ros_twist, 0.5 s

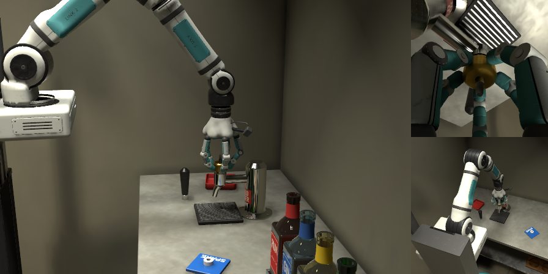R 590 -33 163, 0 0 -100, -96 27 0, 40, tips 0 -27 146, 26 -9 146, 16 23 146, -16 23 146, -26 -10 146. Camera 264 -1392 623, 19 95 -26, 98 -20 0

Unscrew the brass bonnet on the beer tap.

twist: {linear: {x: 0.001, y: 0.000, z: -0.001}, angular: {x: 0.01, y: 0.00, z: -1.46}}
gripper: {position: 0.052}
thumb: {thumb_x: 0.000, thumb_y: -0.014, thumb_z: 0.001}
index: {index_x: 0.014, index_y: -0.006, index_z: 0.001}
middle: {middle_x: 0.008, middle_y: 0.009, middle_z: 0.001}
ring: {ring_x: -0.008, ring_y: 0.013, ring_z: 0.001}
little: {little_x: -0.014, little_y: -0.004, little_z: 0.000}
